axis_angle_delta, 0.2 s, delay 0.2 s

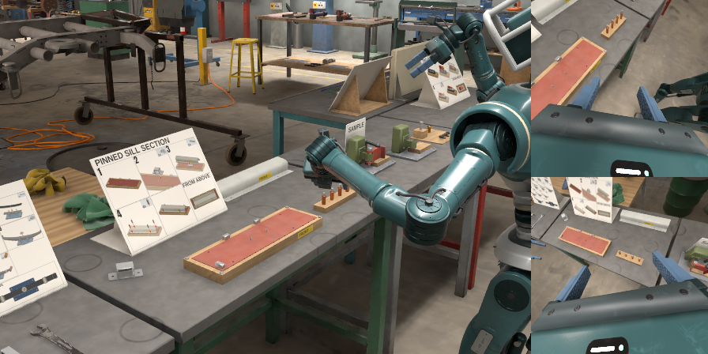R 453 -142 474, 63 44 -64, 60 -80 4, 110. L 400 348 250, 34 -68 -65, -91 -42 -3, 66. Base. Camera -462 1577 816, 62 -70 -35, -75 -66 -1

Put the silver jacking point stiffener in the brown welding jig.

right position: 0.4 -5.0 1.2; rotation: -0.32 0.75 -0.57 13.5
left position: 2.8 2.3 -1.7; rotation: 0.46 0.23 0.86 7.3
